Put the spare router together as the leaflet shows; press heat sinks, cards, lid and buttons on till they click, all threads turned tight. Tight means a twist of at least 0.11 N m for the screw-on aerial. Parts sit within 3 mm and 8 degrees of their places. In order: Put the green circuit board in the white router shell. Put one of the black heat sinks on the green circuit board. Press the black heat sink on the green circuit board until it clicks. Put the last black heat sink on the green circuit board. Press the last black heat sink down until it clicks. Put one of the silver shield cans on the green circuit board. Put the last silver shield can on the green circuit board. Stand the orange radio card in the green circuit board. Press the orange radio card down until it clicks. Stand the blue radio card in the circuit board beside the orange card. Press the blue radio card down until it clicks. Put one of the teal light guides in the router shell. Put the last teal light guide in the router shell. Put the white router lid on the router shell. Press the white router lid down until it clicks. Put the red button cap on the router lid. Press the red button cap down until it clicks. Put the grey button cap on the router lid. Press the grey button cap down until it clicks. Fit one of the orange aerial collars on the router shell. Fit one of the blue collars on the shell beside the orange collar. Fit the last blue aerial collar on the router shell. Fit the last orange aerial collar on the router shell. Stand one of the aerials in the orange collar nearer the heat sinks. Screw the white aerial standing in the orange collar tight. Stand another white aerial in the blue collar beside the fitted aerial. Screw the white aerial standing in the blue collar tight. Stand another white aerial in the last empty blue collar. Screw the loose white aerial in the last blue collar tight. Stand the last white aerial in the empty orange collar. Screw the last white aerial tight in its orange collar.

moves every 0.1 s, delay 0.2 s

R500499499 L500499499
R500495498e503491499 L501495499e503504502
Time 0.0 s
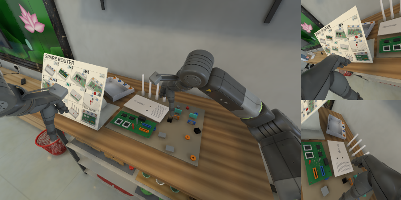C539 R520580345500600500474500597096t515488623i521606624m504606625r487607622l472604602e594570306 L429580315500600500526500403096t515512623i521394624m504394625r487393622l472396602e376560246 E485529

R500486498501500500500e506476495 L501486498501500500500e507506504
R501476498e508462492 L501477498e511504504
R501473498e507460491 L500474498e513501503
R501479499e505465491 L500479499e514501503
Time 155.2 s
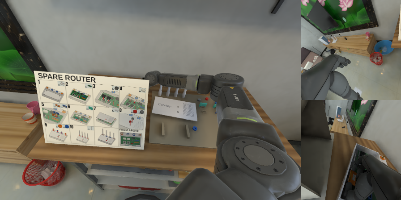C546 R474627368478595476411491545021t516522606i517572608m506544568r490541560l479540555e575567337 L380551209500600500576500435096t515512623i521394624m504394625r487393622l472396602e407546128 E461540

R500484501
R500484501
R500487500
R500490500
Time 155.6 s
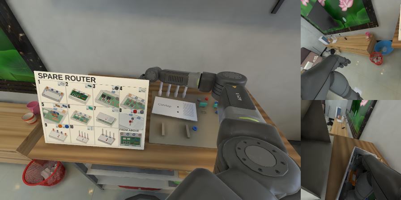C546 R474620369478595476411491545021t516521606i517572608m506544568r490542560l479540555e576565337 L380551209500600500576500435096t515512623i521394624m504394625r487393622l472396602e407546128 E461540

R500494500
hold
hold
hold
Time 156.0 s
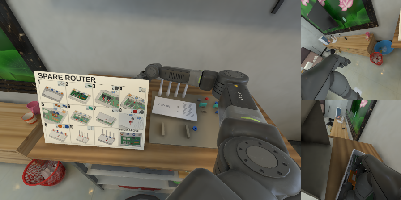C546 R474618368478595476411491545021t516521606i517572608m506544568r490542560l479540555e576564337 L380551209500600500576500435096t515512623i521394624m504394625r487393622l472396602e407546128 E461540

R508494509500499500500
R518489514501497500500
R536491507504495499500
R549497491506494498500
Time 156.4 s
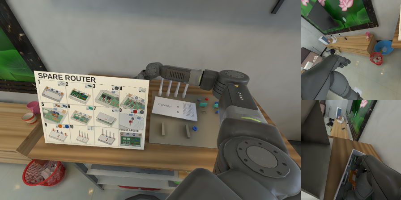C546 R479615372479595476410491543021t516521606i517572608m506544568r490542560l479540555e577564336 L380552209500600500576500435096t515512623i521394624m504394625r487393622l472396602e407546128 E461540

R556501475507493498500
R554501464506493498500
R554501458506492498500
R552501458506492499500t501502500
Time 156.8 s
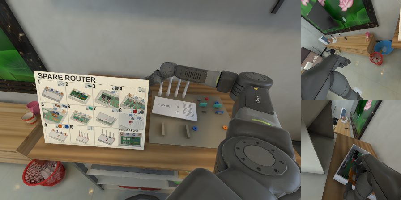C546 R500616362483597484407490534021t516521606i517572608m506544568r490542560l479540555e594560327 L380551209500600500576500435096t515512623i521394624m504394625r487393622l472396602e406546128 E461540

R553502458506493498500t501503500m500500499
R552502458506493498500i500496498r500500499l500500499e539477450
R553502458506493498500t500504499i500495498m500501498r500500498l500501498
R552502459506492499500m500501498r500501498
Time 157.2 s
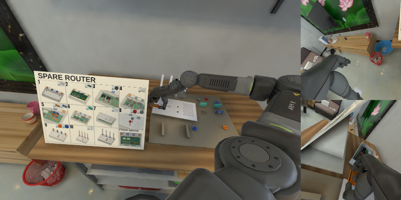C546 R518616348486599490404489525021t517521607i517572608m506544567r490541560l478540554e611550309 L380551209500600500576500435096t515512623i521394624m504394625r487393622l472396602e406546128 E461540

R554503458506492499500m500501498
R553503460506492499500r500501499
R553506461506493499500
R549510463505493500500
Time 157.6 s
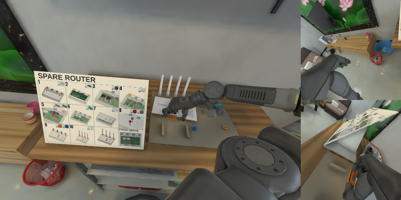C546 R539617332488599498402488514022t517521607i517571608m506545565r490542558l478541553e622543285 L380551209500600500576500435096t515512623i521394624m504394625r487393622l472396602e406546128 E461540

R534518474503495500500
R516523488
R505518498500499499500
Rt500503500i500496499
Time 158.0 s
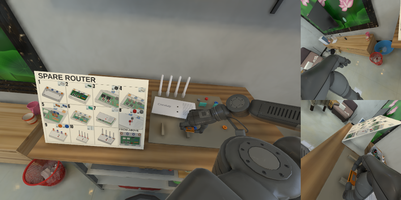C545 R554625322487599503401487507022t517522607i517571608m506545565r490543558l478541553e625544269 L380551209500600500576500435096t515512623i521394624m504394625r487393622l472396602e406546129 E461540

R500501501t500502500i500497499m500499501r500499501l501500501
Rm500499502r500499502l501499501
Rl500499502
Rm500500502
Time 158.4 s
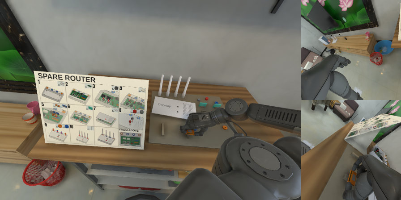C546 R554626322488599503401488507021t517521607i517571608m506544566r490542559l479541553e625544269 L380551209500600500576500435096t515512623i521394624m504394625r487393622l472396602e406546128 E461540

hold
R499499502
R499499502
hold
R499500501
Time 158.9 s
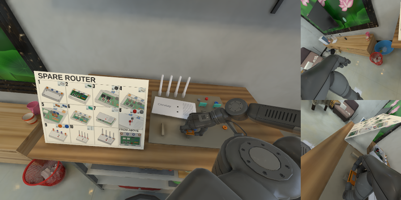C546 R554625322488599503401488507022t517521607i517571608m506544568r490542560l478540555e625544269 L380551209500600500576500435096t515512623i521394624m504394625r487393622l472396602e406546128 E461540

hold
hold
R499502501501499500500
R498505501502498499500
R497507501502497499500
